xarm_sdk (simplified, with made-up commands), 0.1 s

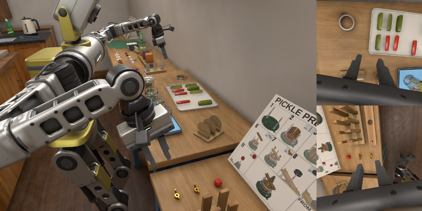R 316 -421 1061, 29 0 -96, -91 -31 -27, 28. L 405 419 1062, 29 -1 -96, 0 -100 0, 36. Base. Camera 303 -778 1413, 4 86 -50, 100 -6 -3
right.set_servo_cartesian([315.9, -420.6, 1061.4, -164.0, -5.2, -72.5])
right.set_gripper_position(214)
left.set_servo_cartesian([405.4, 419.1, 1061.6, 179.8, -16.7, -0.2])
left.set_gripper_position(275)
base.move(0.0, 0.0, 0.0)

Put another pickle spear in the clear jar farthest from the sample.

right.set_servo_cartesian([315.3, -421.4, 1061.7, -164.0, -5.2, -72.5])
left.set_servo_cartesian([405.9, 419.0, 1061.9, 179.8, -16.7, -0.2])
base.move(-19.3, 0.5, -5.5)
